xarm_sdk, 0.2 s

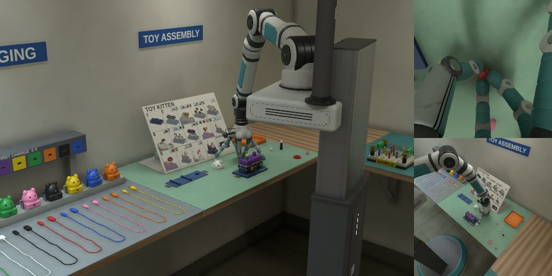R 449 -386 23, 0 0 -100, 26 -97 0, 9, tips 0 -13 146, 103 -34 137, 7 10 147, -7 10 146, -105 -34 135. Base. Camera -467 1634 811, 45 -84 -30, -88 -48 0
arm.set_servo_cartesian([448.8, -385.7, 23.0, 179.9, 0.1, 15.2])
arm.set_gripper_position(49)
arm.move_thumb(0.0, -13.1, 146.4)
arm.move_index(103.3, -33.8, 137.4)
arm.move_middle(7.5, 9.9, 146.5)
arm.move_ring(-7.3, 9.7, 146.4)
arm.move_little(-105.4, -34.4, 135.4)
base.move(0.0, 0.0, 0.0)

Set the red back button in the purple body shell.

arm.set_servo_cartesian([443.0, -383.9, 54.4, 179.9, 0.1, 14.9])
arm.set_gripper_position(0)
arm.move_thumb(0.0, -5.0, 142.0)
arm.move_index(99.7, -32.7, 140.0)
arm.move_middle(3.0, 3.7, 142.4)
arm.move_ring(-2.9, 3.8, 142.3)
arm.move_little(-99.3, -32.3, 139.4)
base.move(-0.1, 0.0, 0.0)
